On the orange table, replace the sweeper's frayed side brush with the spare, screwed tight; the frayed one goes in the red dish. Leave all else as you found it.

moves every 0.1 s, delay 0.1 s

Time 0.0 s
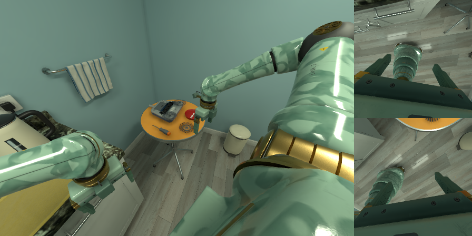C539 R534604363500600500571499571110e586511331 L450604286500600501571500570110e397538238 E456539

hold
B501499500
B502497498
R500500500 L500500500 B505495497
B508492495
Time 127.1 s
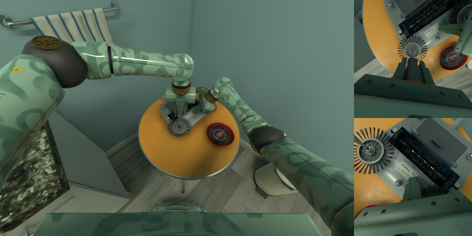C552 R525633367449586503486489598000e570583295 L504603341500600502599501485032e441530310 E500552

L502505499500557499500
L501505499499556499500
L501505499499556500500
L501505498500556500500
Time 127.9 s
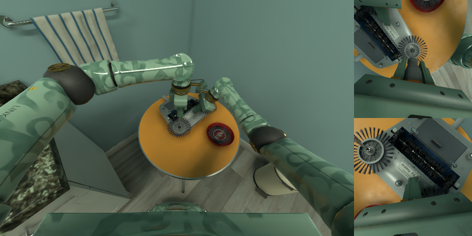C552 R525633367449586503486489598000e570583295 L505603340502600500484500401032e438543310 E500552

L498505499500557499500
L498505499500556499500
L498505500500556500500
L498505500500556500500
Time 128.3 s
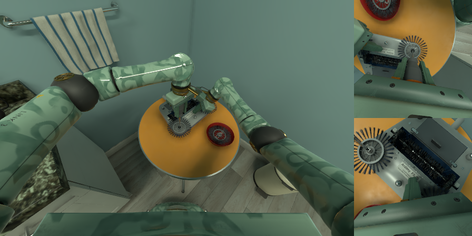C552 R525633367449586503486489598000e570583295 L504603339502600499419500442032e437548309 E500552

L498505501500556500500
L498506501500556499500
L498506501500556500500
L498505501500556500500
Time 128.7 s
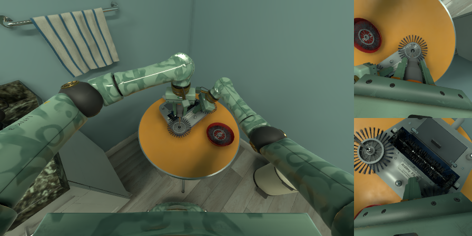C552 R525633367449586503486489598000e570583295 L503603339500600498401500516032e438553308 E500552

L498505502499549500500
L498505502499535500500
L499505501500525500500
L499506501500521500500
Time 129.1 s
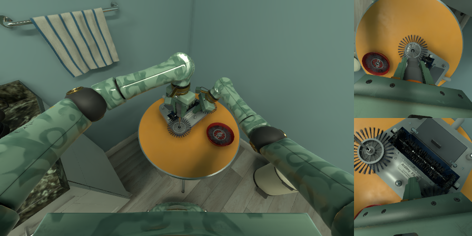C552 R525633367449586503486489598000e570583295 L503603339499600498428500569032e439557308 E500552

L499506501500520500500
R500508499 L499506502500520500500
L499506502500520500500
L499506502500520500500
